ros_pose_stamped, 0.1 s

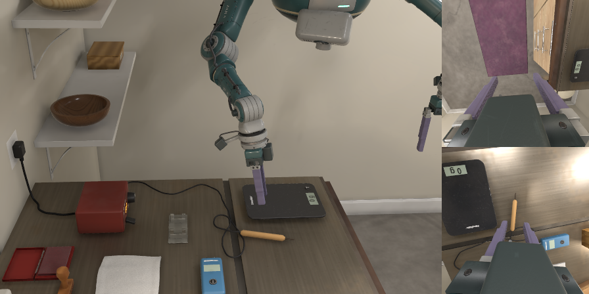R 388 -197 129, 15 18 -97, 96 -25 10, 36. L 313 274 219, 0 0 -100, 0 -100 0, 80. Camera 1396 -388 818, -88 7 -48, 7 100 2
right_pose: {position: {x: 0.3876, y: -0.1967, z: 0.1285}, orientation: {x: -0.783, y: -0.611, z: -0.114, w: 0.023}}
right_gripper: {position: 0.0358}
left_pose: {position: {x: 0.3126, y: 0.2738, z: 0.2193}, orientation: {x: -1.000, y: 0.000, z: 0.000, w: 0.000}}
left_gripper: {position: 0.0800}

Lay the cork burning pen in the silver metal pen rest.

right_pose: {position: {x: 0.3877, y: -0.1967, z: 0.1079}, orientation: {x: -0.783, y: -0.611, z: -0.114, w: 0.023}}
left_pose: {position: {x: 0.3125, y: 0.2737, z: 0.1999}, orientation: {x: -1.000, y: 0.000, z: 0.000, w: 0.000}}
